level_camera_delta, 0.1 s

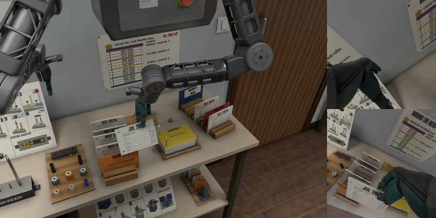R -81 687 799, -2 95 -30, -28 28 92, 0, tips 15 39 124, 24 54 125, 6 55 125, -10 42 56. L -463 620 955, 0 100 0, 39 0 -92, 96, tips 15 12 123, 21 -106 124, 4 -106 125, -13 -107 122. Base. Camera 915, 0 61 79, 100 0 0

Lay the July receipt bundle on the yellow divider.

R524502530481501492499t503522491i497490496m499491496r500500500 L500500500500500500500 B500500500
